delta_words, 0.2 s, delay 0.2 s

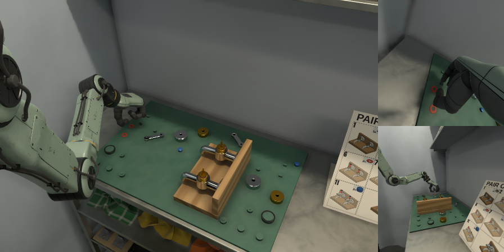R -245 801 934, 0 100 0, 70 0 72, 11, tips 22 35 129, 23 77 131, 8 53 89, -13 49 80. Base. Camera 841, -2 66 75, 100 3 0

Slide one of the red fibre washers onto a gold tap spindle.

R left 4 down 22 away 5 close 1t500500500i500499500m500500500r500500500 B500500500
